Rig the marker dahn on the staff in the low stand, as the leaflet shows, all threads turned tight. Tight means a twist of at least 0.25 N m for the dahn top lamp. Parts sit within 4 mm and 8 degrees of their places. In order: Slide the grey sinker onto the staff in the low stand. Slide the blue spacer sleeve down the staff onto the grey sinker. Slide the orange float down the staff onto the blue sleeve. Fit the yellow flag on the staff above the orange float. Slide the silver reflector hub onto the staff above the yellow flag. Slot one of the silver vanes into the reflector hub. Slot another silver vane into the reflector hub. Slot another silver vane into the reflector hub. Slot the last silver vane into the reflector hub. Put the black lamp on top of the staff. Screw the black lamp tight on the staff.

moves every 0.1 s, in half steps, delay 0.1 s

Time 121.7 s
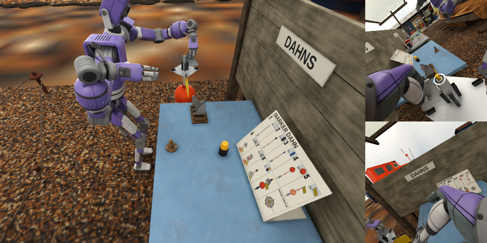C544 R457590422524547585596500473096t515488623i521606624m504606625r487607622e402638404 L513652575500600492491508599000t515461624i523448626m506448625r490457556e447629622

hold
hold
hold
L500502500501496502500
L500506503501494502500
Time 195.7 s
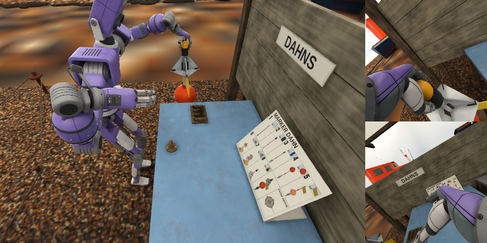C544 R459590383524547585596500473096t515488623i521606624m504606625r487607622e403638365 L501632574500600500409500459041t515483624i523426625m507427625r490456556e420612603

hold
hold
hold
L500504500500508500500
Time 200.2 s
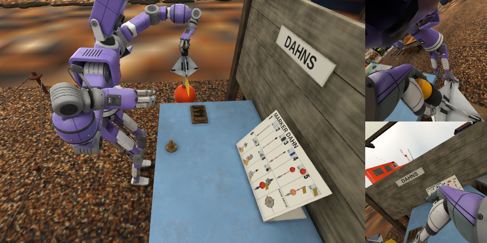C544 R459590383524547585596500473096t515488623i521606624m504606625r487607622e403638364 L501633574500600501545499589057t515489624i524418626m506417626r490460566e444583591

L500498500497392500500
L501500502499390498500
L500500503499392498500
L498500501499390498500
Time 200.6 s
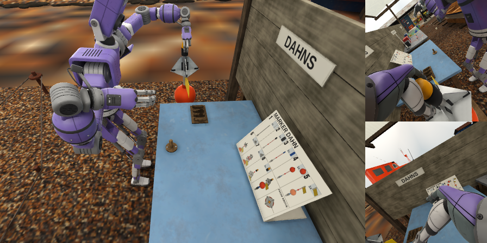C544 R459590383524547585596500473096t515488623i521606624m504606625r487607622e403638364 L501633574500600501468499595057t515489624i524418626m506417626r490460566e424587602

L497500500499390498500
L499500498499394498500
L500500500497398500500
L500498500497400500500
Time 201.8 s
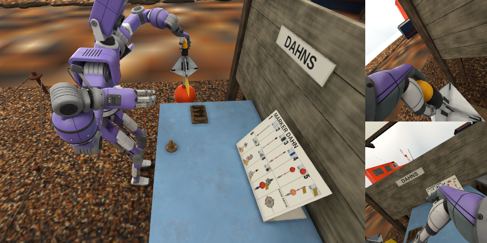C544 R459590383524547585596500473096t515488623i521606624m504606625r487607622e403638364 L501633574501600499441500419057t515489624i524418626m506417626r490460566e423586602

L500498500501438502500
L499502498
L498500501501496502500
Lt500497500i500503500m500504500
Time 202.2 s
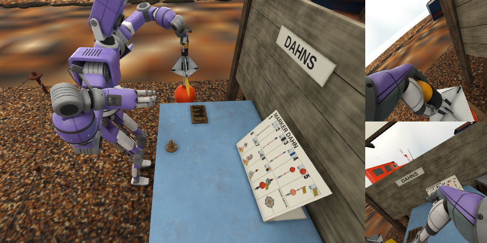C544 R459590383524547585596500473096t515488623i521606624m504606625r487607622e403638365 L500633574501600500475500403057t515489624i524418626m506417626r490460566e434580596

Lt500491500i500508500m500509500
Lt500488500i500512500m500512500
Lt501500500
Lt501497499i499500499m500500499
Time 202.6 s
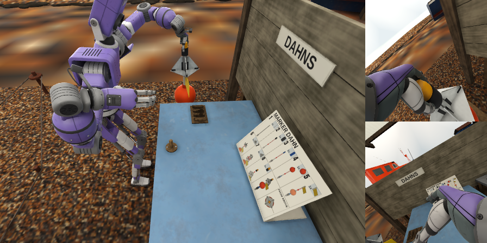C544 R459590383524547585596500473096t515488623i521606624m504606625r487607622e403638365 L501633574500600500475500403044t515486625i524426626m506427626r490460566e435580596

Lt501489498i499500499m500500498r500500497
Lt501481497i499501499m500501498
Lt501485498i500505499m500504498r500500497
L500500500500510500500t501485498i499510499m500509498r500500497
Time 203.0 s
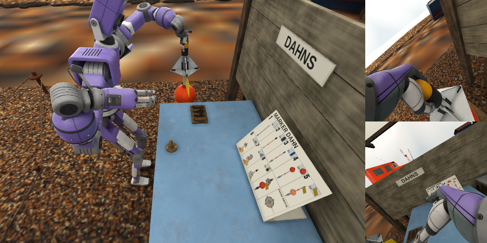C544 R459590383524547585596500473096t515488623i521606624m504606625r487607622e403638365 L501633574500600500475500403043t515482624i524423625m506424625r490460563e435580596

L500500500498548501500
L501500502497588500500r500500497
L500500503499608498500t500484497r500499497
L498500501500614497500
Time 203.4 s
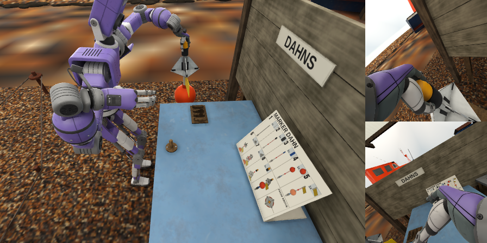C544 R459590383524547585596500473096t515488623i521606624m504606625r487607622e403638365 L501633574500600499430499429043t515483624i523425626m506426625r490459559e422587603

L500502500502612499500
L503502500500612500500r500499498
L501500502499606498500
L501502502499606498500
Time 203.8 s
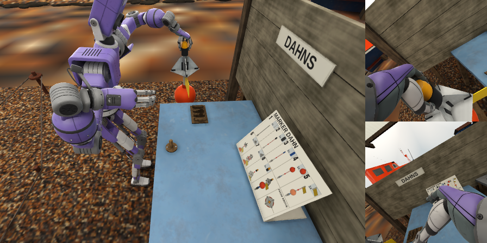C544 R459590382524547585596500473096t515488623i521606624m504606625r487607622e403638365 L501633574499600500400499491043t515483624i523425626m506426625r490458557e411593606

L501502502499602498500
L503500500500600500500e525484496
L503500500500606500500
L502502499498608501500e566470485
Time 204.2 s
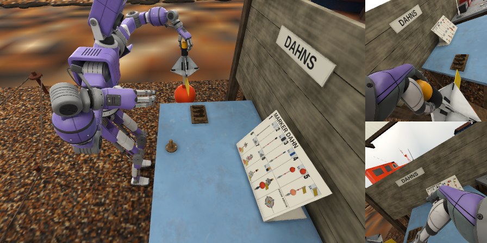C544 R459590383524547585596500473096t515488623i521606624m504606625r487607622e403638365 L501633574500600501427500568043t515483624i524425626m506426625r490458556e413593606

L502502499498610501500
L502500499500610500500e592470466
L502500499500612500500
L502500499500612500500
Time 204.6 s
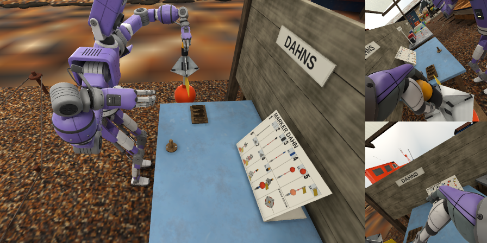C544 R459590383524547585596500473096t515488623i521606624m504606625r487607622e403638365 L501633574501600500488500599043t515483624i524425626m506426625r490458556e427588601

L500500497501612502500t498484497i500508498r500499499
L500500497501610502500e583488438
L498502497501608502500
L499500498503600500500e554460442
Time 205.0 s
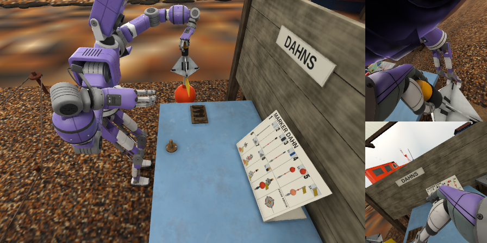C544 R459590383524547585596500473096t515488623i521606624m504606625r487607622e403638364 L501633574501600499570500572043t514483624i524425625m506426625r490457555e449586588

L499500498503582500500e540452450
L500498503501544502500
L498500501501514502500
hold
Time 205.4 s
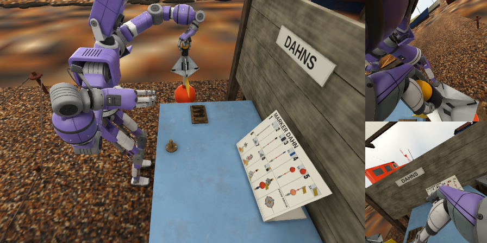C544 R459590382524547585596500473096t515488623i521606624m504606625r487607622e403638364 L501633574500600499591500541043t514483624i524425625m506425625r490457555e454580581

L500498500t501484497i499508499
hold
Lt501490499i499505499m500505499
Lt500498500i500501500m500501500
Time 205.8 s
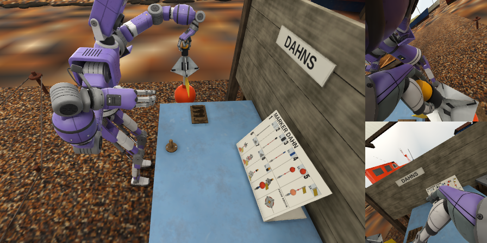C544 R459590383524547585596500473096t515488623i521606624m504606625r487607622e403638365 L501633574500600500591500541043t513483624i524425625m506425625r490457555e454580581

Lt500501500i500499500m500499500
Lt500501500i500498500m500499500
Lt500502500i500498500m500498500
Lt500502500i500498500m500498500
Lt500504500i500496500m500494500r500501503
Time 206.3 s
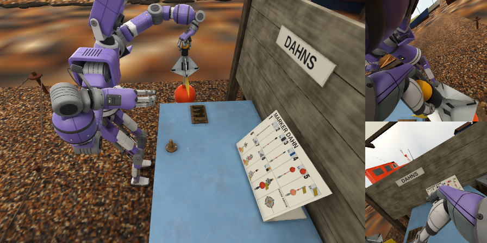C544 R459590383524547585596500473096t515488623i521606624m504606625r487607622e403638365 L501633574500600500591500541048t513485624i524422625m506423625r490457555e454580581

Lt501503500i500496500m500494500r500503506
Lm500496500r500502507
Li499499500m500499500r500502506
L500502500500484500500m500501500r500500505e497496502
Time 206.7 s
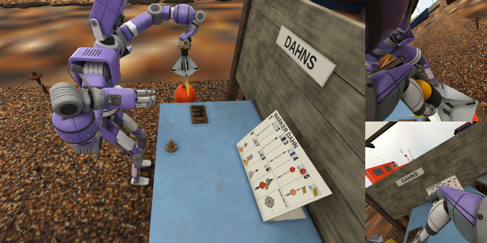C544 R459590383524547585596500473096t515488623i521606624m504606625r487607622e403638365 L501633574500600500591500541056t514488624i524418625m506417625r490460563e454580581

L502502499500444500500r500500503
L501500502500408500500t501500500
L500502503500394500500e438526561
L500500503499392498500
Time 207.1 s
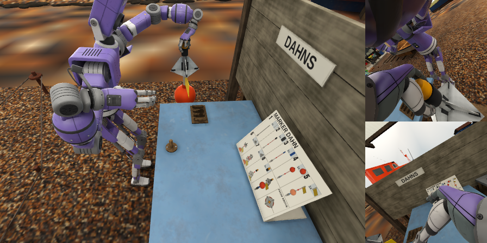C544 R459590382524547585596500473096t515488623i521606624m504606625r487607622e403638365 L501633574500600500563500577056t515488624i523418625m506418625r490460565e450580585

L500500503497392500500e412530566
L501498502497392500500
L500500503500390500500
L498496501499388498500
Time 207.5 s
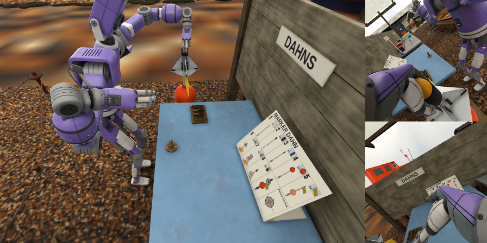C544 R459590383524547585596500473096t515488623i521606624m504606625r487607622e403638364 L501633574500600501480499598056t515488624i523418625m506418625r490460566e428587601

L498500501499392498500
L500500500499394498500
L499500498499398498500
L499498498499400498500
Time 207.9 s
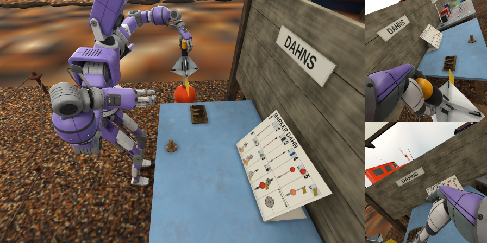C544 R459590383524547585596500473096t515488623i521606624m504606625r487607622e403638364 L501633575500600500418500557056t515488624i523418625m506418625r490460566e411593606

L500498500499400498500
L500498500500400500500
L500500500500396500500
L500500500500394500500e542468489
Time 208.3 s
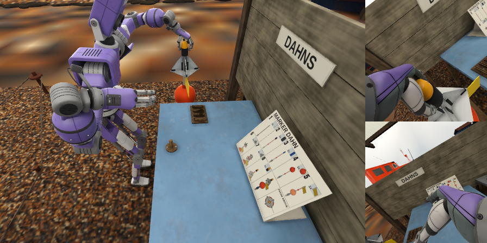C544 R459590383524547585596500473096t515488623i521606624m504606625r487607622e403638364 L501633574500600500401500488056t515488624i523418625m506418625r490460566e410594606

L500500500500390500500
L500500500500390500500e578446471
L500504500500392500500
L501498502501396502500e588452457
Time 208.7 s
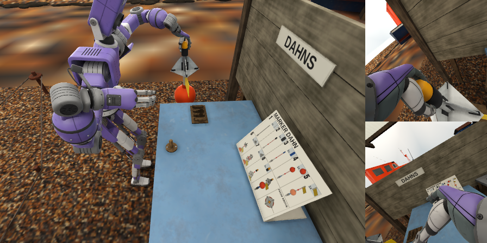C544 R459590383524547585596500473096t515488623i521606624m504606625r487607622e403638365 L501633574501600499438500421056t515488624i523418625m506418625r490460566e424584602

L500500500501428502500
L500500500501468502500
hold
L498500501t500498500i500502500m500502500
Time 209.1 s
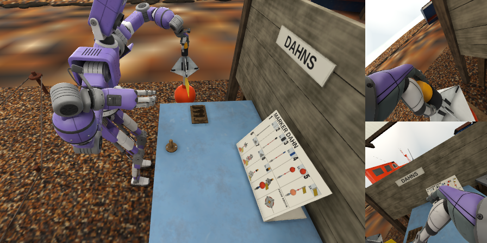C544 R459590383524547585596500473096t515488623i521606624m504606625r487607622e403638365 L501633574501600500467500406056t515488624i523418625m506418625r490460566e432581597

Lt500492500i500508500m500508500
Lt500488500i500512500m500512500
Lt500501500i500512500m500512500
Lt500498500i500499500m500499500
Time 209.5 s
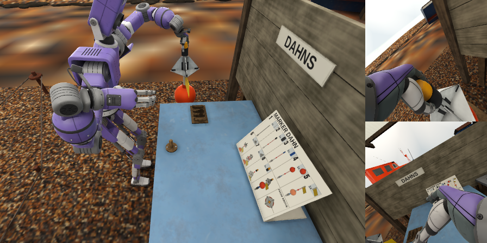C544 R459590382524547585596500473096t515488623i521606624m504606625r487607622e403638365 L501633574501600500467500406044t515485625i524425626m506426626r490460566e432581597

Lt501489498i500499499m500498498r500500498
Lt501480497i499500499m500499498r500500497
Lt501484497i499505499m500504498
L500500500500506500500t501485498i499510499m500509499r500500497
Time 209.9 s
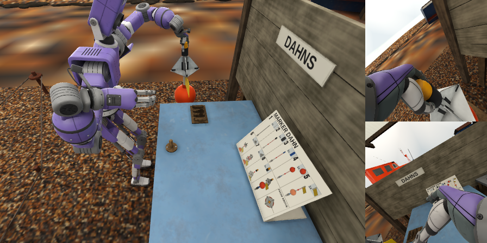C544 R459590383524547585596500473096t515488623i521606624m504606625r487607622e403638365 L501633574500600500467500406043t515482624i523423625m506423625r490459563e432581597

L501500502500540500500i499511499r500500497
L501500502500582500500t500486498
L498500501500606500500t500484497i499508498m500507498r500499497
L498502501500610500500
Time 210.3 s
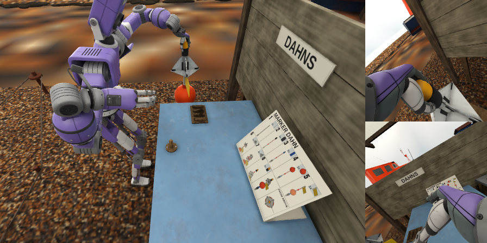C544 R459590382524547585596500473096t515488623i521606624m504606625r487607622e403638365 L501633574500600500433500425043t516483624i523425626m506426625r490459560e426584601

L501502502499610498500
L501500502499608498500i500508499r500499498
L501500502499604498500
L501500502499604498500
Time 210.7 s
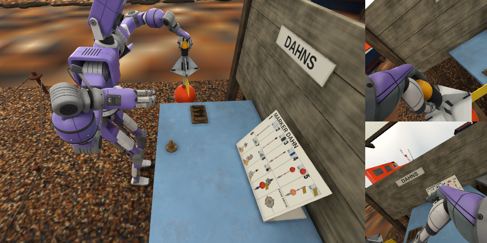C544 R459590383524547585596500473096t515488623i521606624m504606625r487607622e403638365 L501633574499600500400499504043t516483624i524425625m506425625r490458557e409594607

L503500500499600498500
L503502500499602498500
Re499500498 L502502499500604500500t499484497r500499499e547474490
L502500499500608500500
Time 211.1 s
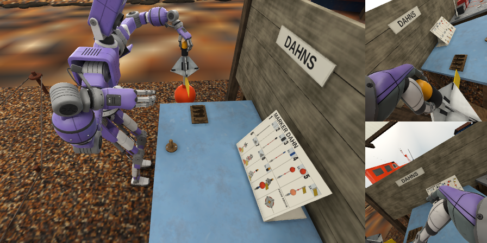C544 R459590383524547585596500473096t515488623i521606624m504606625r487607622e403638365 L501633574500600500428500570043t516483624i524425625m506425625r490457556e414593606

L501500502500612500500
L502500499498612501500e595472464
L500500497500614500500
L500500497500610500500
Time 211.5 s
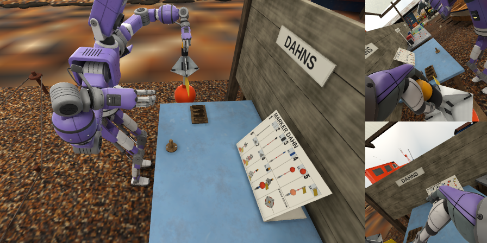C544 R459590383524547585596500473096t515488623i521606624m504606625r487607622e403638364 L501633574501600500501500600043t515483624i524425625m506425625r490457556e432587599

L500500497501612502500e595488439
L500500497501612502500
L500500497503610500500e570484440
L499500498503606500500e553460441
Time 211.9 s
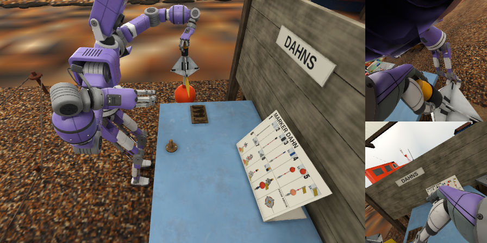C544 R459590383524547585596500473096t515488623i521606624m504606625r487607622e403638364 L501633574501600499572500569043t515483624i524425625m506425625r490457556e450585587

L498500501503590500500e536448448
L498500501501554502500
L500500500501520502500
hold
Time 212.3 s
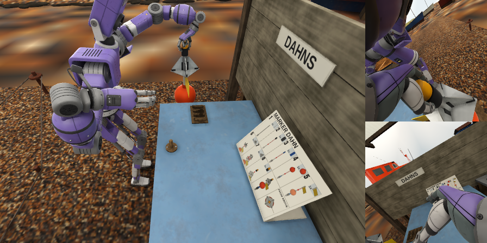C544 R459590382524547585596500473096t515488623i521606624m504606625r487607622e403638364 L501633574500600499594500533043t515483624i524425625m506425625r490457556e455578580

hold
hold
Lt501488498i499507499m500505499
Lt500496500i500502500m500502500
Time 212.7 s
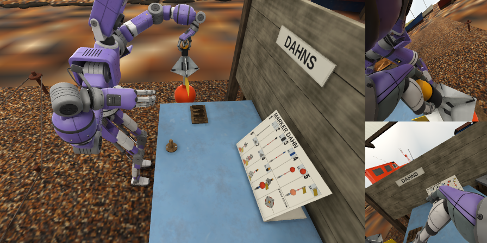C544 R459590383524547585596500473096t515488623i521606624m504606625r487607622e403638364 L501633574500600500594500533043t515483624i524425625m506425625r490457556e455578580

Lt500501500i500499500m500499500
Lt500501500i500499500m500499500
Lt500501500i500498500m500498500
Lt500502500i500498500m500498500
Lt500505500i500495500m500495500r500501502
Lt500504500m500494500r500501505
